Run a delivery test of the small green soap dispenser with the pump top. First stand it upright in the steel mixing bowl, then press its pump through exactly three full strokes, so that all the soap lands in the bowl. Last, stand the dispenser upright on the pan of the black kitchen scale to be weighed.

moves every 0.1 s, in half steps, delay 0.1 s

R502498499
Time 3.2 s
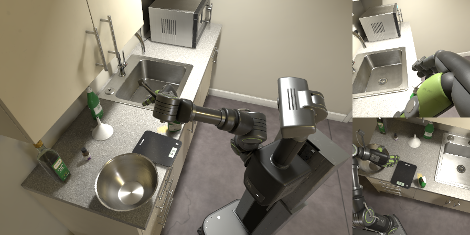C548 R478641400441566546565507575083t516498613i525600610m507602614r489602610l471598591e557644366

hold
R501502509503502501500
R499506522
R497508539504506500500
R497512558507508500500e497500502
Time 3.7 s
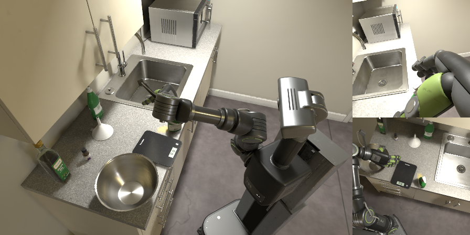C548 R477642403441566547566506575083t516498613i525600610m507602614r489602610l471598591e557644367

R498518575510510501500e497502499
R502526590512510500500e498500501
R508530604512512497500e496498505
R519536619513512495500e494498506
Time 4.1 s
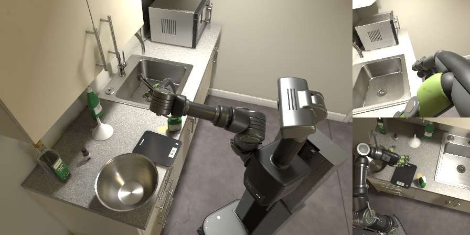C548 R477646420445562556571501570083t516498613i525600610m507602614r489602610l471598591e557643367

R530546631513512495500e495498508
R546554638512512493500e495498508
R565564638509512492500e495498508
R584576639506512490500e495498508
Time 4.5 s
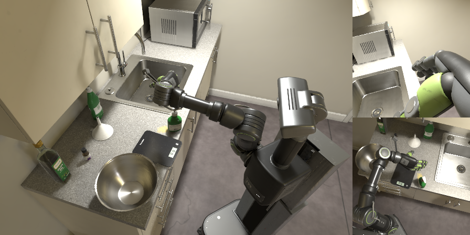C548 R483656447453560565577492564083t516498613i525600610m507602614r489602610l471598591e556643369

R604588634503512489500e495498508
R622600621498510489500e495498508
R638610605492508491500e495498508
R648604590490502492500e495500508
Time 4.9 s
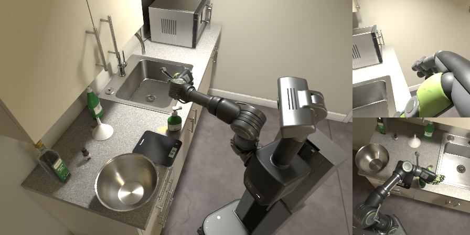C548 R501672471461562568580486559083t516498613i525600610m507602614r489602610l471598591e555643370

R633568573498490492500e497500502
R607520560507476489500e495502496
R577480545514464485500e495504491
R550466531515458482500e493506492
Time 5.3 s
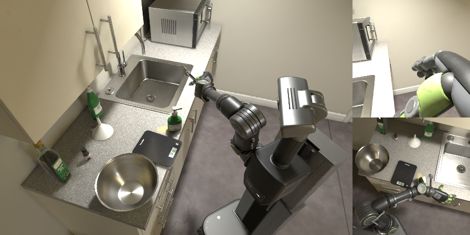C548 R527686487460565564575482564083t516498613i525600610m507602614r489602610l471598591e555643371

R524472516513452483500e486504496
R489488502510448485500e480504505
R460508487502444487500e474504511
R441524474496442489500e471504517
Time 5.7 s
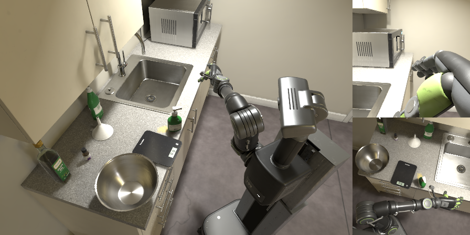C548 R532682492448566554547469583083t516498613i525600610m507602614r489602610l471598591e553643370

R437534463489442490500e471502522
R443538455486444492500e474502522
R453538448483448494500e478502522
R463536445481452495500e480502521
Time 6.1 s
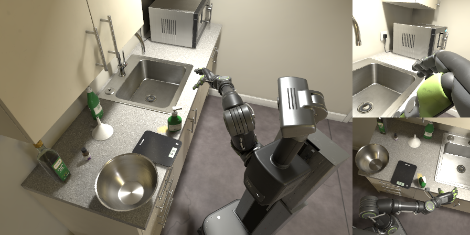C548 R519690483436573522504474596083t516498613i525600610m507602614r489602610l471598591e546644375

R472532445479456496500e482502520
R479528445479462496500e483504519
R486524448480468498500e484504516
R492520454483472498500e486502515
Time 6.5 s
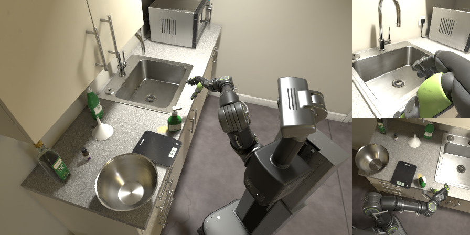C548 R514696473435576496478486597083t516498613i525600610m507602614r489602610l471598591e544644377

R495516459485476497500e490502515
R500510468487482498500e493502511
R499506475490486499500e493502509
R500504484493492500500e497500506
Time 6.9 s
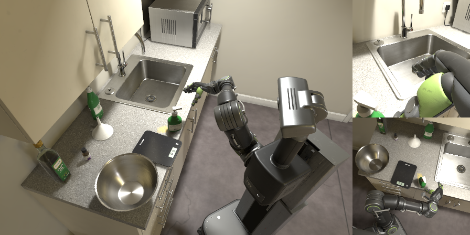C548 R513700464439575476461498592083t516498613i525600610m507602614r489602610l471598591e541645380

R499502491497496499500e499500505
hold
R501498497
hold
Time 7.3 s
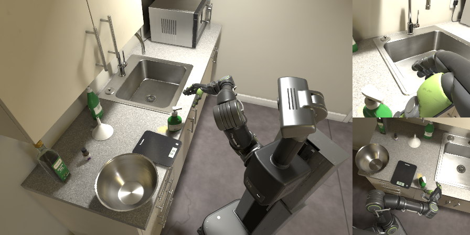C548 R513700462440575473458500591083t516498613i525600610m507602614r489602610l471598591e541645380

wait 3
R501498497
hold
hold
R493512492t500503500i500497501m500497500r500497501l500498501
R481530488t500509500i500492502m500491500r500492501l501494503
R472550484t500504500i500499500m500499500r500495501l501496502
R465564484t500510501i500496501m500498500r500496500l500497502
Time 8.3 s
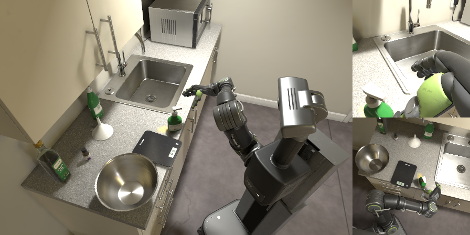C548 R510704461440575472458500591077t516503614i525595611m506597614r489596611l471594593e540646380

R461570481t500502500i500500501m500497500r500497500l500501500e480508514
R460570479t500503500i500494502r500496500l500499501e477510516
R462566478500500500500t500501499i500499500m500495500l500497501e477512516
R462564478t500500499i500499501m500499500
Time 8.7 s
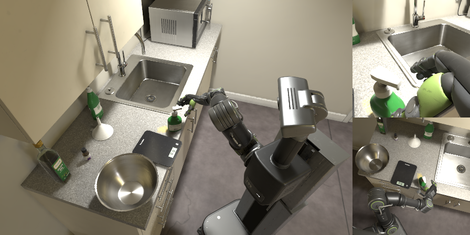C548 R502718458440575472458500591070t516507614i525593612m506594614r489592611l471593593e536647383

R467550483t500510500i500496501m500497500l500498501
R473536486t500501500i500498500l500503499
R480526489t500507500i500497501m500498500l500500501
R482520490t500497500i500501500
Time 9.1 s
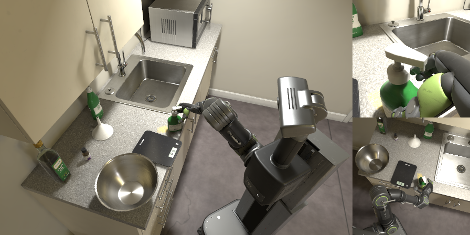C548 R496728455440575472458500591062t516512613i525590613m506592614r489591611l471591594e533649385

R489510493i500502500
hold
hold
Rt500502500i500498500m500497500r500497500l500501500
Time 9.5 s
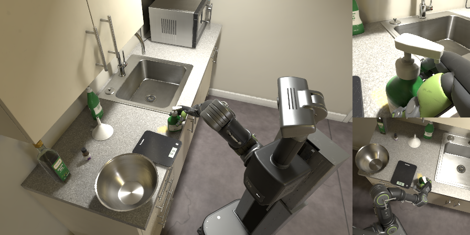C548 R494730454440575472458500591064t516510613i525590613m506591614r489591611l471590595e532650385

Rt500504500i500497501m500495500r500495500l501500500
Rm500495500r500495500l500499500
Rt500504500i500499500m500495500r500495500l500497501
Rt500504500i500498500m500495500r500495500l500498501
Rt500504500m500495500r500495500l500501500
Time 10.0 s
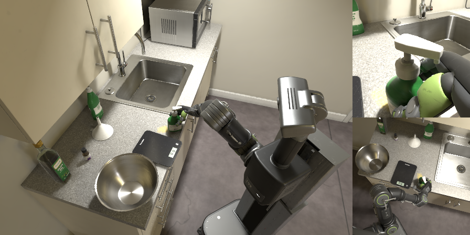C548 R494730454440575472458500591057t516514614i525587613m506586614r489586611l471589595e532650385

Rt500504500i500501500m500495500r500495500l501500500
Rt500499500m500495500r500495500l500497501
Ri500501500m500495500r500495500
Rm500499500r500495500l500498501
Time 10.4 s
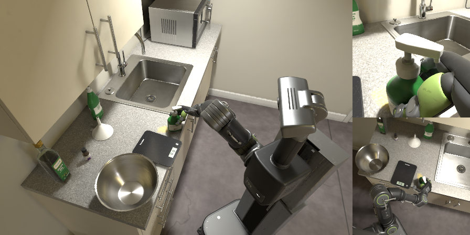C548 R494730454440575472458500591052t516516614i525588613m506580614r489579611l472587596e532650385

Ri500502500m500501500r500495500
Rt500510498i500499500m500498499r500503500l500495502
Rt501521496i500494501m500494499l500494502
Rt502528493i499489501m500492498
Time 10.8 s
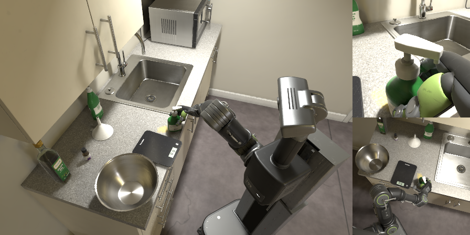C548 R494730454440575472458500591052t516516613i525588613m506579614r489575611l472585596e532650385

Rt502523495m500491499
Rt502522494i499490500m500484497r500498500l501497501
Rr500497500
Rt502522494l500497501
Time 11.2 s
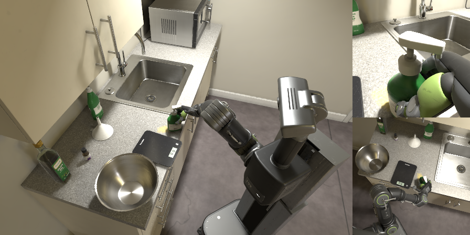C548 R494730454440575472458500591044t516522613i524583613m506581615r489579611l472579598e532650385

Rt502523494r500498500
Rr500497500l500499500
R502490499
R500472500
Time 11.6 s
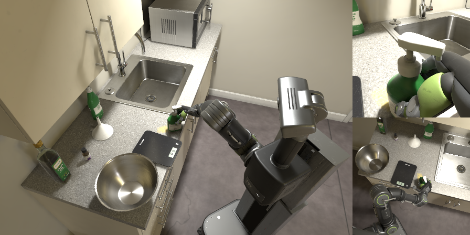C548 R494730454440575472458500591044t516521613i524583613m506580615r489577611l472576599e532649385

R494448497501498502500
R486424492501496502500
R476412479500488500500
R460410459500480500500e530498452
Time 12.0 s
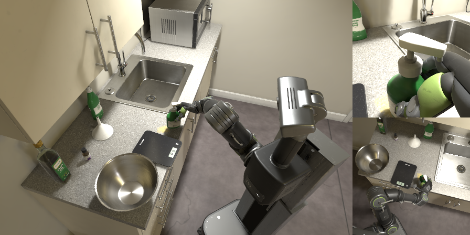C548 R492722454440575472457500590044t516521613i524583613m506580615r489577611l473575599e536648380

R444422440500470500500e521502457
R435436425500464500500e516504468
R431448418500460500500e512502477
R432452415501460502500e509502483
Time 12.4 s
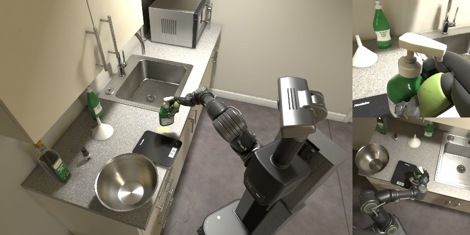C548 R482706443447575461441500581044t516521613i524582613m506580615r489577611l473575599e541648371

R432454412501460502500e506502487
R436458407498462501500e503504489
R441462403498462501500e500506488
R445468398500464500500
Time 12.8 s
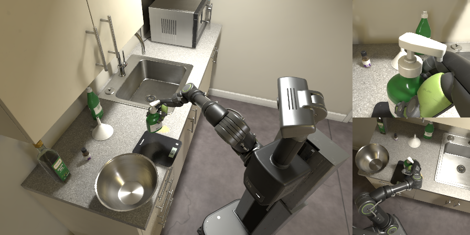C548 R469698425459575448421500562044t516521613i524582613m506580615r489577611l473575599e543648367

R450474395501464502500
R455482392499466503500
R460486389498468501500e498512480
R465492386498470501500e503506485
